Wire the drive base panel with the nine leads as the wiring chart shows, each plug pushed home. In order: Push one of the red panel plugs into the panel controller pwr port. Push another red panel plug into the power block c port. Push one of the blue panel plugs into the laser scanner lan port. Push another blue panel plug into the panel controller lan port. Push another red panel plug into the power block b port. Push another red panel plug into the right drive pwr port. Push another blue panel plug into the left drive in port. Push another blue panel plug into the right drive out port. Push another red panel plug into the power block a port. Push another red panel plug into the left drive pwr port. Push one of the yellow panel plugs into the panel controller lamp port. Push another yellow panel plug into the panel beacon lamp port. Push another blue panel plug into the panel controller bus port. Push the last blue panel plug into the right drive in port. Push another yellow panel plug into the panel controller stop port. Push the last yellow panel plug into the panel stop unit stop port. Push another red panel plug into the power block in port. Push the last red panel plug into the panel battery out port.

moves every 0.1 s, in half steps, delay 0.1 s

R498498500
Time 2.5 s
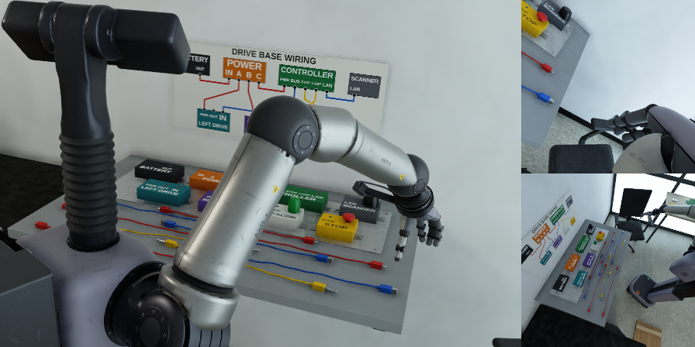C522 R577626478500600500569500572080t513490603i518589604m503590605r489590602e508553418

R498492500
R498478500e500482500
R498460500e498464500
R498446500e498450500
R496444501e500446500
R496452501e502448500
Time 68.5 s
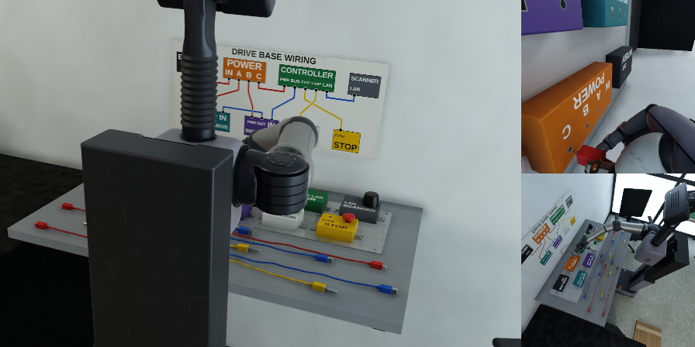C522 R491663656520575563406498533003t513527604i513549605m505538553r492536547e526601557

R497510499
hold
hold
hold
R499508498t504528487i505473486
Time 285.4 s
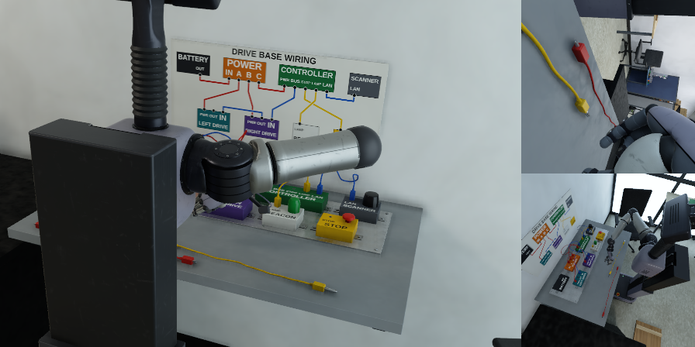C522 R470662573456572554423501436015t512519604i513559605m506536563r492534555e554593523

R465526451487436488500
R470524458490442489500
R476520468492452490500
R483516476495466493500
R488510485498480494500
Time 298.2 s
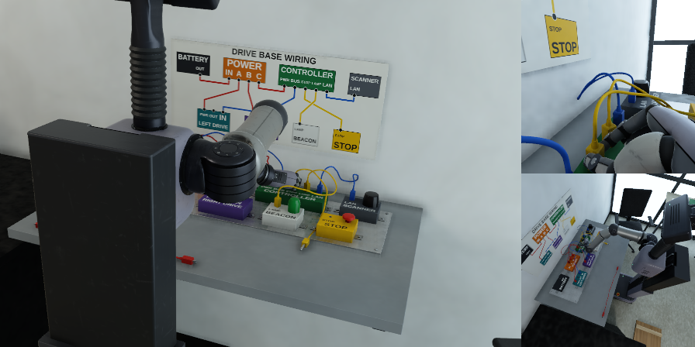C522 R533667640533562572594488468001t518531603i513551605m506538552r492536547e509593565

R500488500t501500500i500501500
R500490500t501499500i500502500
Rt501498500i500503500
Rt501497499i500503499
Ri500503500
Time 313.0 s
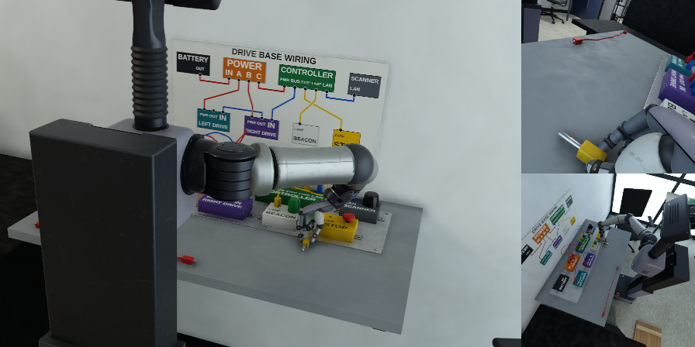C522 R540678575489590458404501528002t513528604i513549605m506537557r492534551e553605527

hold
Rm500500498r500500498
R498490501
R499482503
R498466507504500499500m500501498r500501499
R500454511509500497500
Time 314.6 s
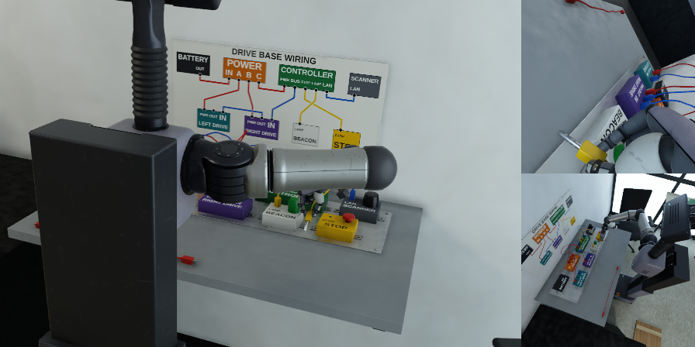C522 R541663587508597524405500531003t513528604i513549605m506538553r492536547e560598500

R499474526568502478500
R498474529568502478500
R498476529568500478500
R498476529568500478500
R501480525563502480500
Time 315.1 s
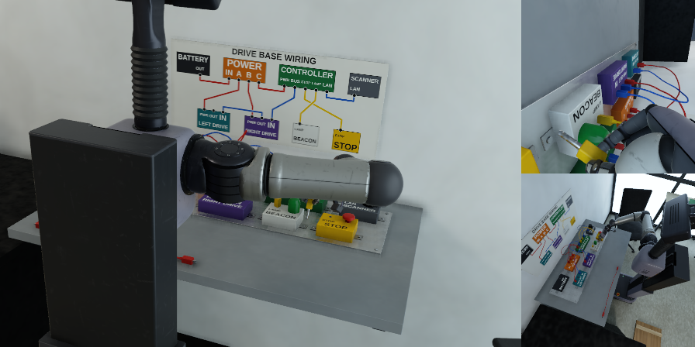C522 R541658593520577561405500532003t513528604i513549605m506538553r492536547e559600491

R502482523555502480500
R500486519543504483500
R501492515531502487500
R502494510522502490500
R502496506514502493500
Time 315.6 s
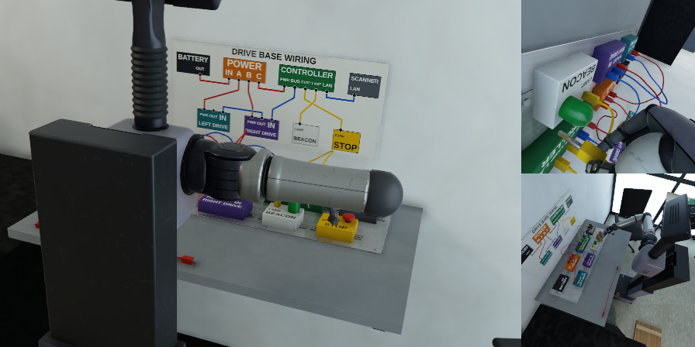C522 R542653598528547583405499532003t513528604i513549605m506538553r492536547e559604487

hold
R498496501506500498500
R498496501
hold
hold
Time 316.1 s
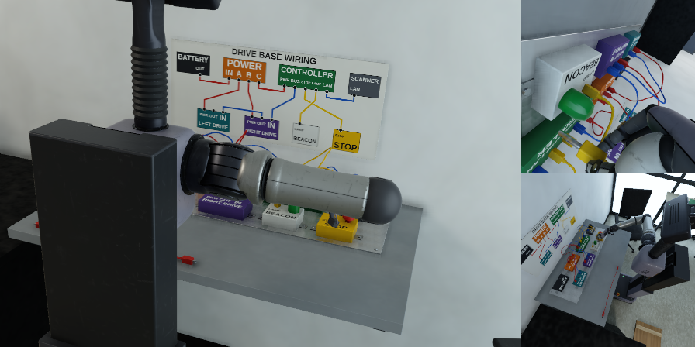C522 R542653599530541586406500533003t513528604i513549605m506538553r492536547e558607486

hold
hold
hold
B496498500
B485492500
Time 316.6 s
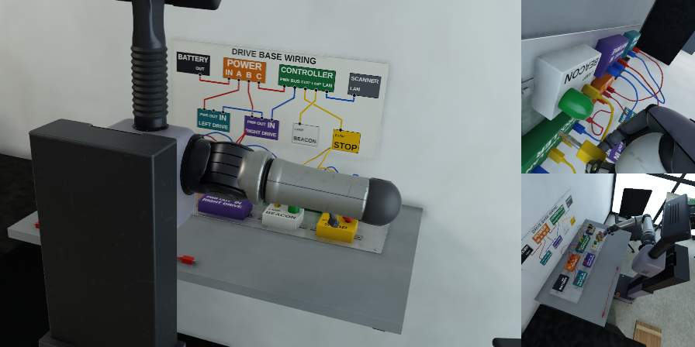C522 R542653599530541586406500533003t513528604i513549605m506538553r492536547e558607486

B471484501
B459478501
B454475501
B455476501
B462480500
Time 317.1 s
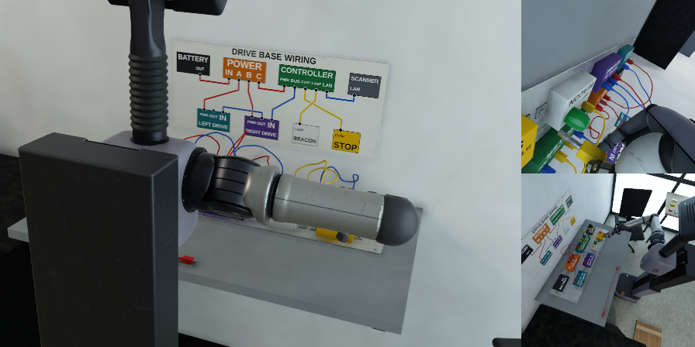C522 R545652577530540586405500533003t513528604i513549605m506538553r492536547e561607467

B474486500
B489493500
hold
hold
hold
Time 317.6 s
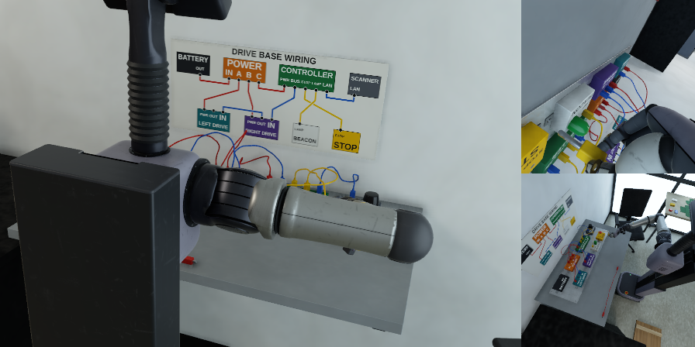C522 R547653568530541586405500533003t513528604i513549605m506538553r492536547e564607454

hold
hold
hold
hold
hold
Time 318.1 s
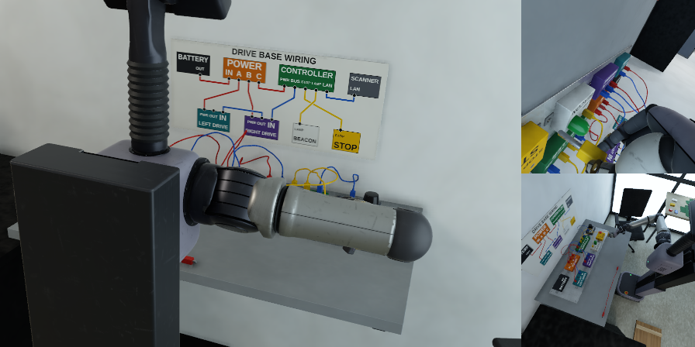C522 R547653568530541586405500533003t513528604i513549605m506538553r492536547e564607455

hold
R503498514
R509498531
R519498559e502528548
R530498583
R537500604
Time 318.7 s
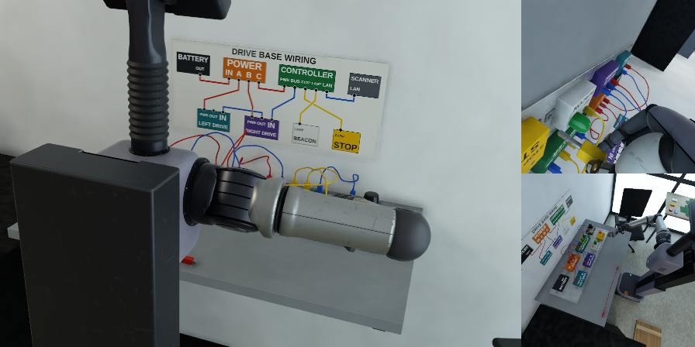C522 R548653572529541587405500532003t513528604i513549605m506538553r492536547e564608458

R540504613
R534510602
R525512582
R517512553
R509510531e489522529
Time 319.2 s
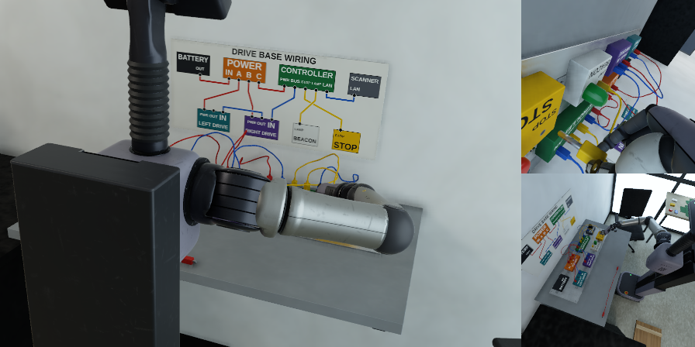C522 R556654592529541586405500532003t513528604i513549605m506538553r492536547e562616476

hold
R500504506
hold
hold
hold
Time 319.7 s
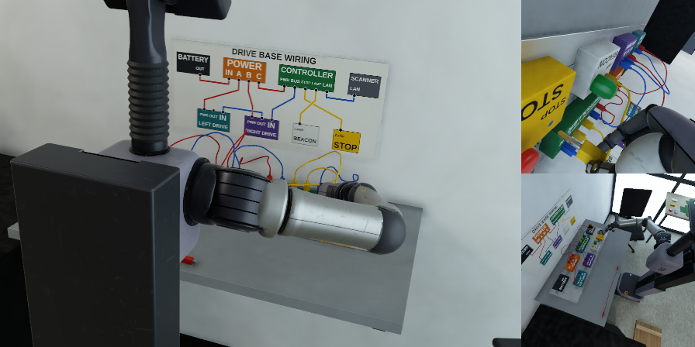C522 R557656596530541586405500533003t513528604i513549605m506538553r492536547e561619480

R495504498499502496500
R492510496496502495500
R492516496
R495520498497500497500
R497524499
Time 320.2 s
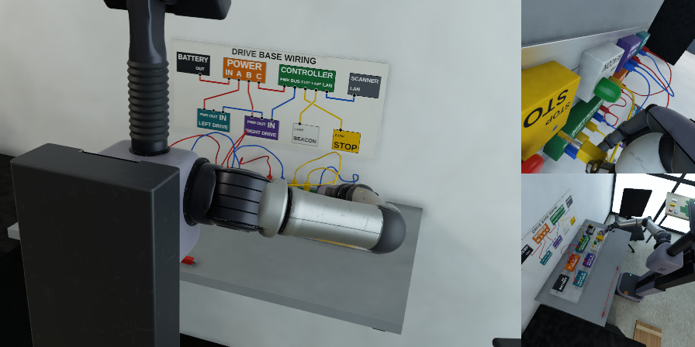C522 R556658595531542585406502533003t513528604i513549605m506538553r492536547e561618480

R498524501
R498518501
hold
hold
hold
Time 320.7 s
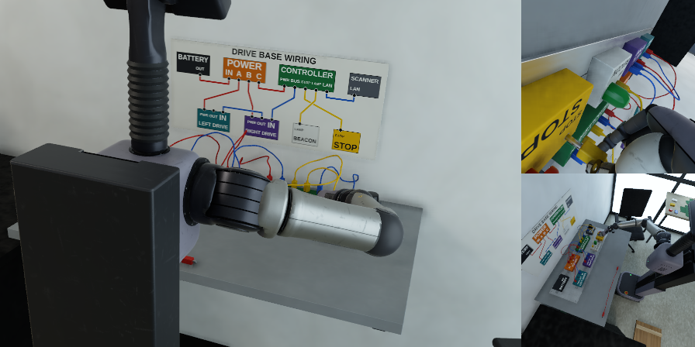C522 R556661596531542585406503533003t512528604i513550605m506538553r492536547e560620481

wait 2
R499506498t504526489i505474487
R499514498t505527487i506472485
R500520500t505528487
R503524501i506472484
R503526501
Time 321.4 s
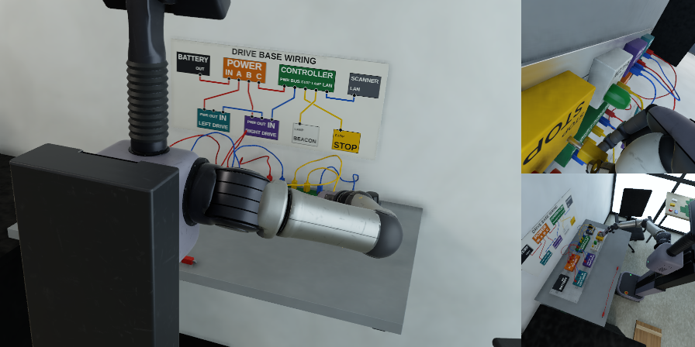C522 R556663595531542585406503533003t512528604i513550605m506538553r492536547e560622481

R504526501
R506530500
R506536500
R507540502
R505536502
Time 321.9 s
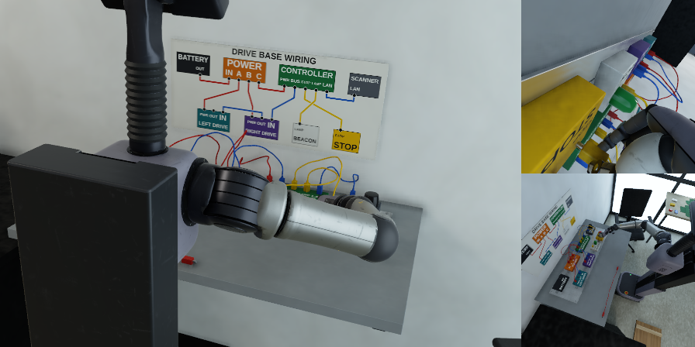C522 R557666595531541586406502533002t511529604i513550605m506538553r492536547e559624481

R504528501
Re492520501
R503520501
R500512500t506527487
hold
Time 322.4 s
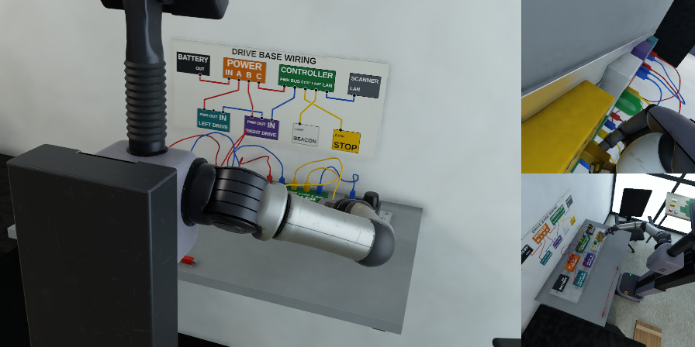C522 R557667595531540586406502533002t509530603i513551605m506538553r492536547e558626481

R501510502
hold
hold
hold
R498500501
R498492501t505521491i505477489
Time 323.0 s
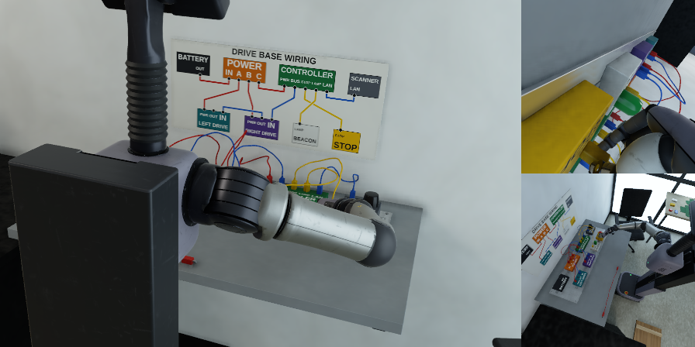C522 R557667595531541586406502533002t510530603i513551605m506538553r492536547e558626481

R496490501t501507498i501492498
R498490501t499499500i500501500
Rt499498500i500502500
Rt499497500i500503500
Rt499496500i500504500
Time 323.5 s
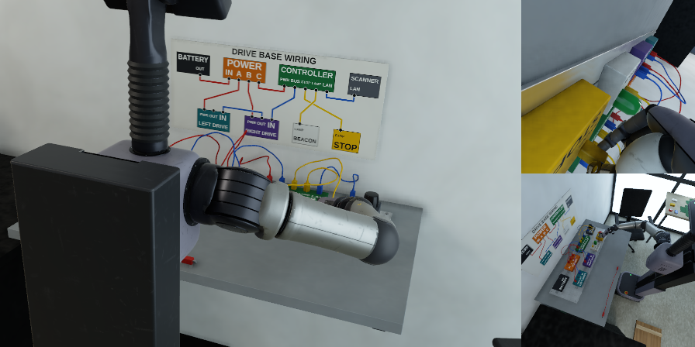C522 R557666595531542585406503533005t510527604i513553606m506538553r492536547e559625481

Rt501495500i500504500m500498503r500499504
Ri500502500m500499503
Rt502498501m500499506r500499505
Rm500499506r500499504
Rm500500505r500499504
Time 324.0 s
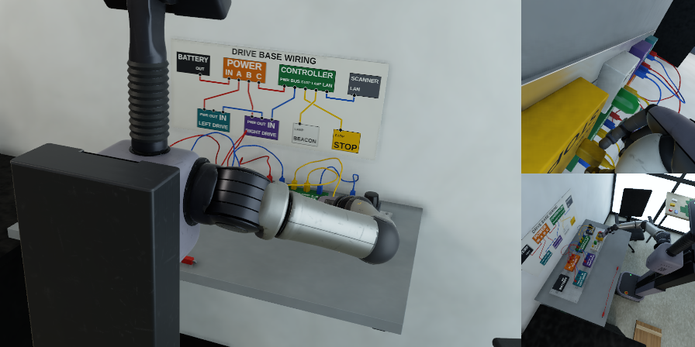C522 R557666595531542585406503533012t511522604i513557606m506536557r492535552e559624481

Rt501500500m499500504
R497496499m500500502
R496494499m500500501
hold
R495500493502500499500
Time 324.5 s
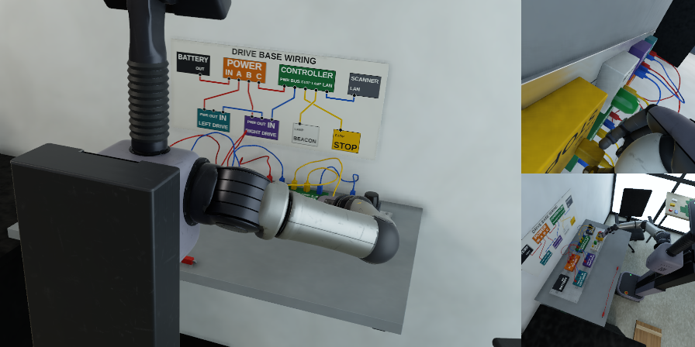C522 R557665595531542585406503533012t512522605i513557606m506536562r492534555e559624481

R495504485
R486500473502498499500
R474488463504494499500t500498500i499502500
R451474452504486501500
R429466445506478498500i500502500
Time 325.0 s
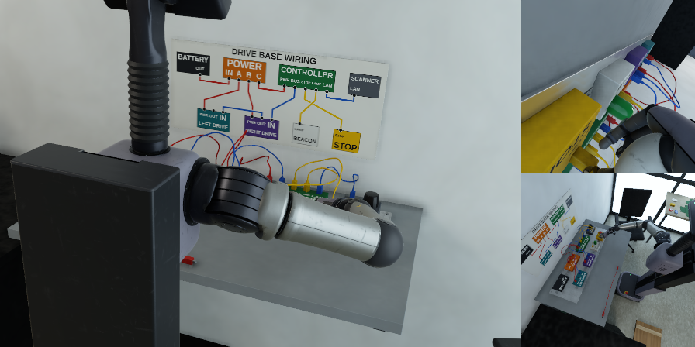C522 R554665591530540586405503532013t512521605i513557606m506536562r492534555e560624477

R402464439509466497500
R381466440512456498500
R362474441514446497500
R350480443515440499500
R344488443515436501500
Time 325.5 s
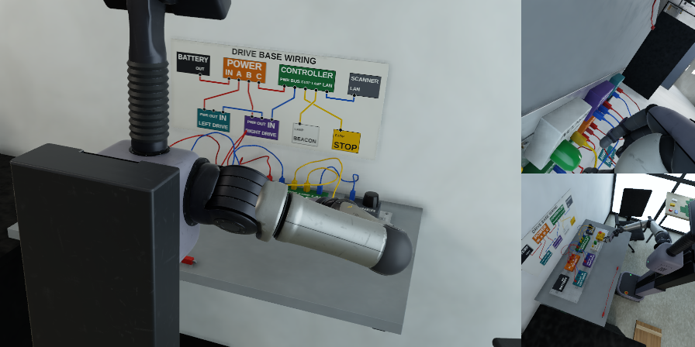C522 R533659580507534594400503506015t512520605i513559606m506536562r492534555e561622468

R340492444516436503500
R340496444514436504500
R339496447511436502500
R339496447507438502500
R339494447499440498500
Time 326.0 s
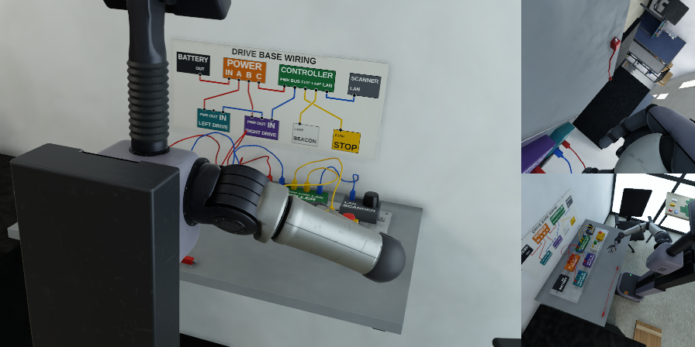C522 R500657568465525591407503464015t512520605i513559606m506536562r492534555e560627469

R337494448491442493500
R337492448483444487500
R338492450478446480500
R338492450476446475500
R340496451475446471500e443490637
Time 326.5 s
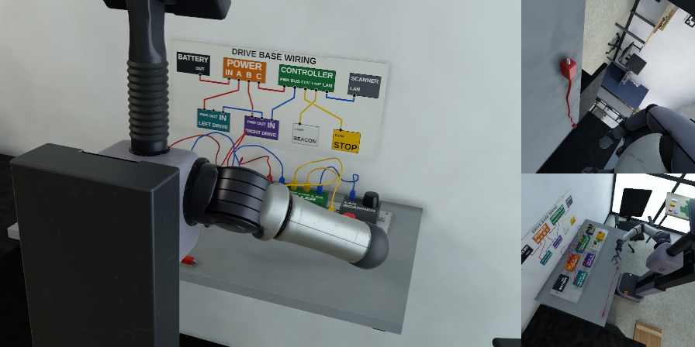C522 R467656557436535569428503431015t512520605i513559606m506536562r492534555e556629484

R343500452476448468500
R355506456479448465500
R368512462482450466500
R391518467487456469500
R412522474490462472500
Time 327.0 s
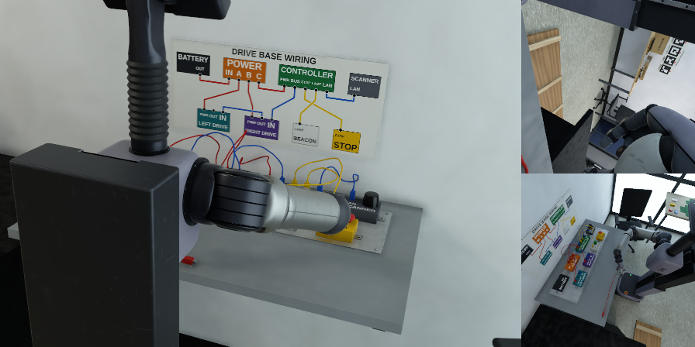C522 R437658548427558536458504409015t512520605i513559606m506536562r492534555e541627512

R438520482493472479500
R457516488495480485500
R476510492497488491500
hold
hold
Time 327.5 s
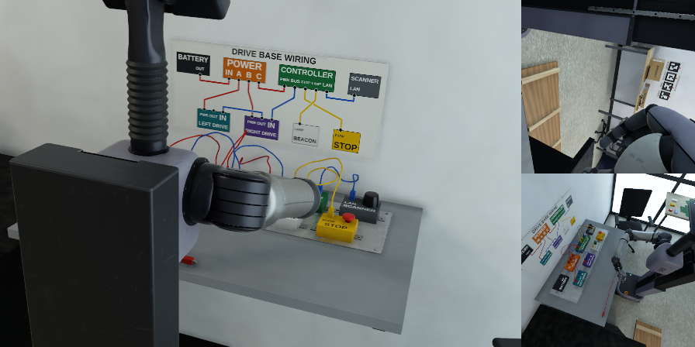C522 R427662544430568521474504403015t512520605i513559606m506536562r492534555e527624524

hold
hold
B501503500
B503512500
B506524500
B509536500
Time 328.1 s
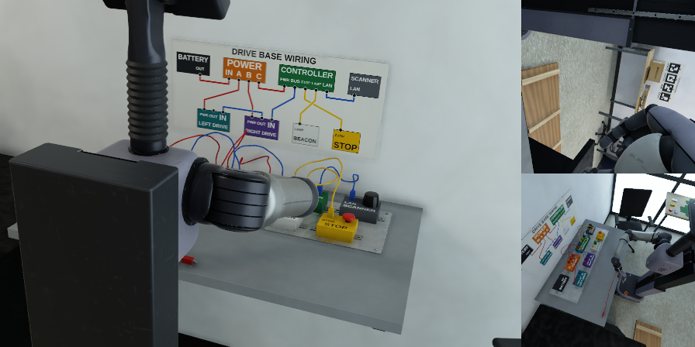C522 R425662545430568521475504403015t512520605i513559606m506536562r492534555e522624527

B511546500
B513554500
B514558500
B515560500
B515560500
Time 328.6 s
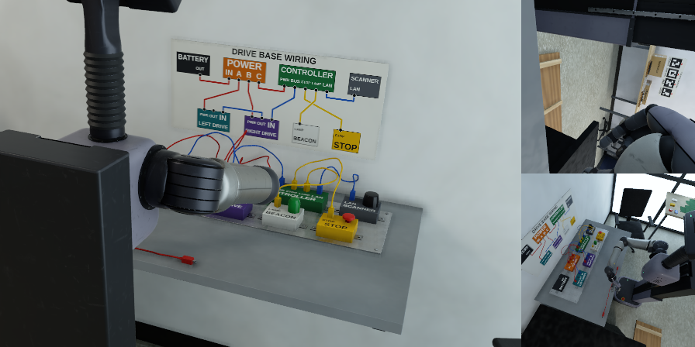C522 R400662561430568521475504403015t512520605i513559606m506536562r492534555e496624543

B514556500
B512550500
B510541500
B507530500
B504518500
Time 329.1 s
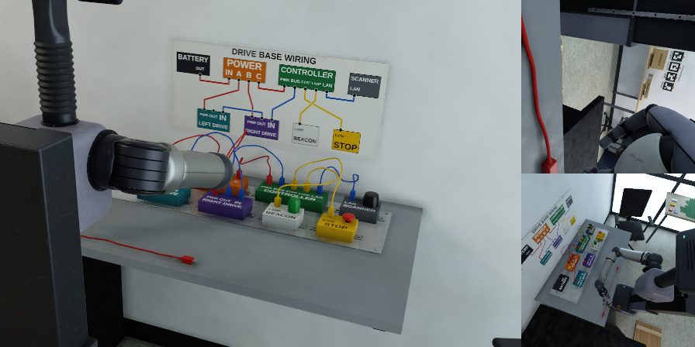C522 R377662576430569521475504403015t512520605i513559606m506536562r492534555e477624556

hold
hold
R499506498t501502500i500498500 B500500500
R490518501501500497500
R478536504501500496500t500501500
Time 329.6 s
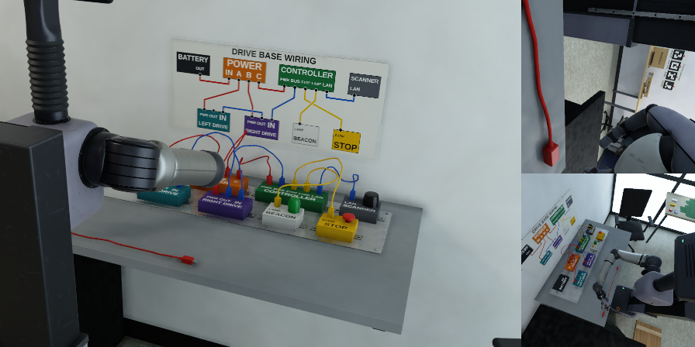C522 R374662578430568521475504403014t512520605i513559606m506536562r492534555e473624558

R472548504500502494500
R472556504500502494500
R472558504502502493500
R475552502
R482544502501502496500
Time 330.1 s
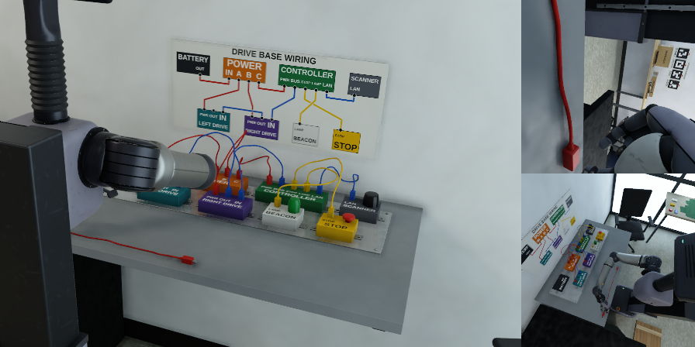C522 R369671579433571522474505403012t513521605i513557606m506536562r492534555e467627560

R487532500
R494522500
R496512499
hold
hold
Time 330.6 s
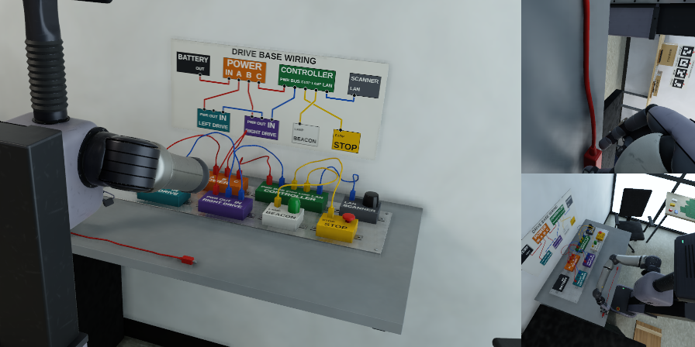C522 R367678579434572522474506404012t513521605i513557606m506536562r492534555e464630560

Rt500504500i500495500
Rt500505500i500494500
Rt500505500i500493500
Rt500505500i500493500
Rt500505500i501493500
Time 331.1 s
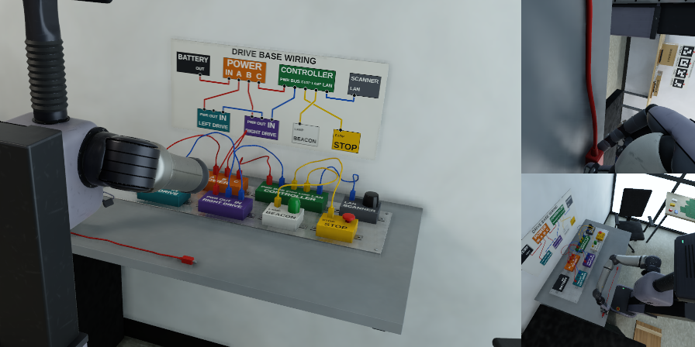C522 R367678579434572522474506404006t513525605i513552606m506536562r492534555e464630560

Rt500506498i501493497
Rt502515494i503484493m500500498r500500498
Rt503524490i505477488m500500497
Rt503526489i505476488r500500497
Rm500500497
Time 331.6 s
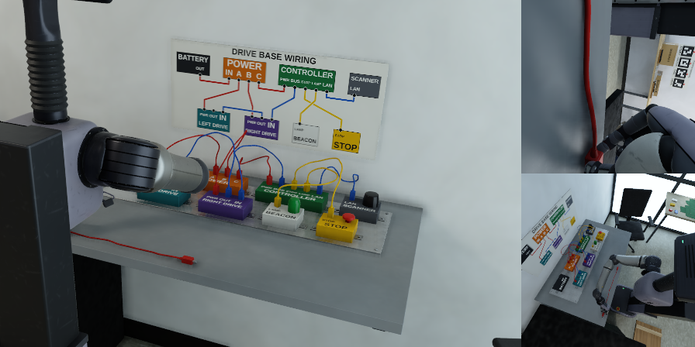C522 R367678580434572522474506404003t513527604i513548605m506536560r492534553e464630560

Rm500500497r500500498
Rr500500498
Rm500500497r500500498
hold
Rm500500497r500500498
R500498500
R502490499
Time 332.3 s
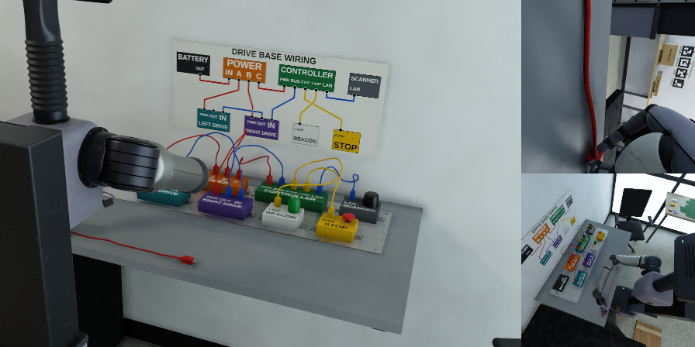C522 R367678579434572522474506404002t512527604i513548605m506536555r492534549e464630560

R504480499m500501499r500501499
R511466500499496496500
R522456501497492492500
R537454504496484482500
R553458506495474474500t504525489r500501499
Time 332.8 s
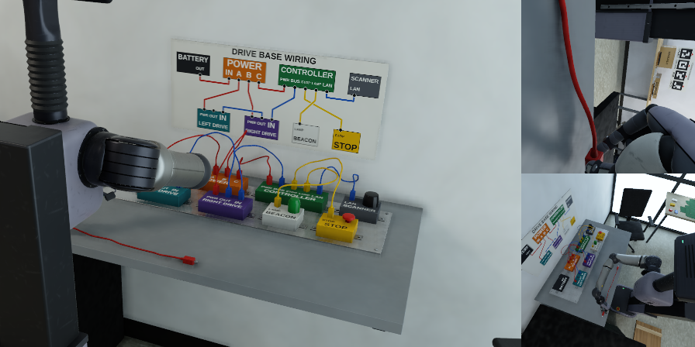C522 R369673579435574520476505403003t512527604i513548605m506537553r492535548e465627561

R569464509494464464500
R578470510493458456500
R582474511495454451500
R586476510498452448500
R586478510503452448500
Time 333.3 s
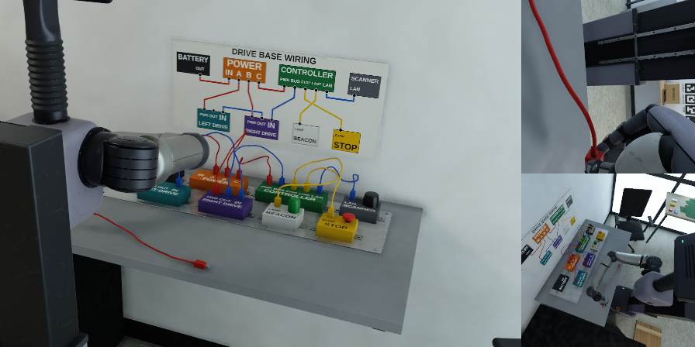C522 R384667581454589503503505400003t513527604i513549605m506537553r492536547e463616565

R588478509505452447500
R587478507509452448500
R587480507513452448500
R587480505516452450500
R587480505519452451500e482408502
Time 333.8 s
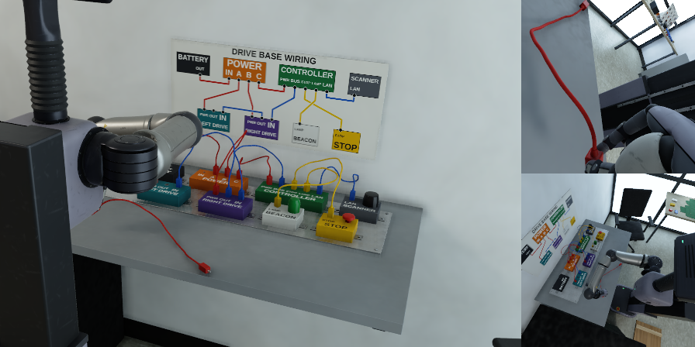C522 R404663583490600499540503408003t513527604i513549605m506537553r492536547e459602569

R586480503523454451500e482398498
R588480503526454455500e482392492
R590482502529454456500e491408486
R592482501530454460500e500424483
R591482499533454461500
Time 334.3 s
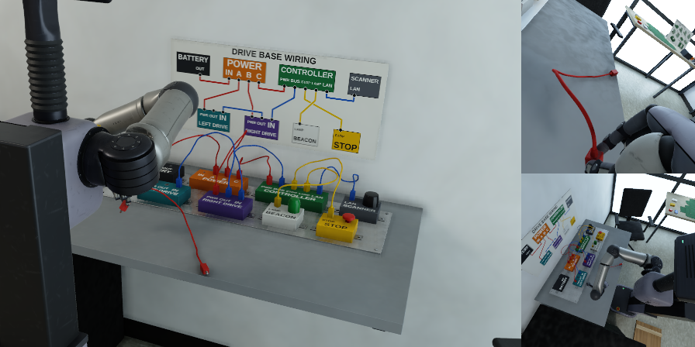C522 R421660584516597517565502424003t513527604i513549605m506537553r492536547e456586568

R591482499536454464500
R591484499539454467500
R591484499540454469500
R589484498541456473500
R582486498539458478500
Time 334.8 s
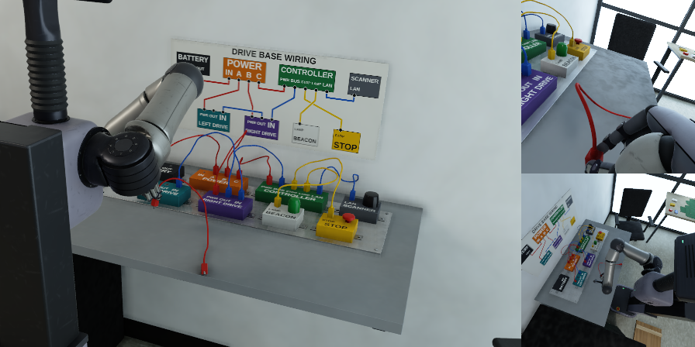C522 R440657586528583548586501449003t513527604i513549605m506537553r492536547e459574563

R565488498533466484500
R548490498524476489500
R527494499514486493500
hold
hold
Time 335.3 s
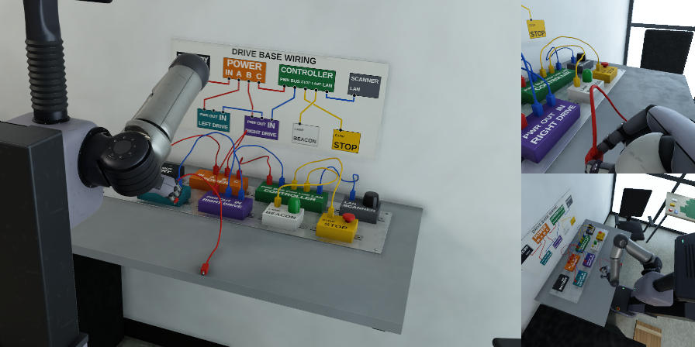C522 R451654586523570568594500467003t513527604i513549605m506537553r492536547e463568559

hold
hold
B501501500
B507507500
B518517500
B528526500
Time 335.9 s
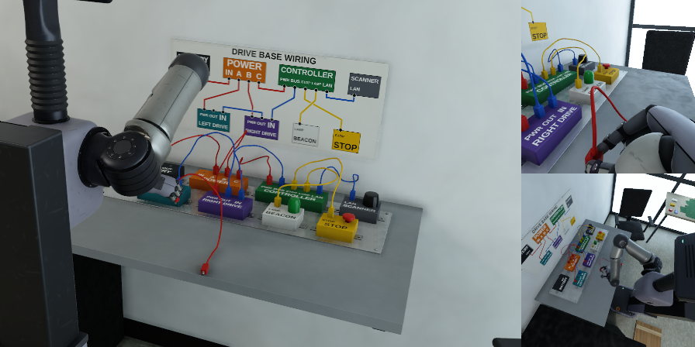C522 R451654587524569568594500467003t513527604i513549605m506537553r492536547e462568561

B531529500
B527526500
B517516500
hold
hold
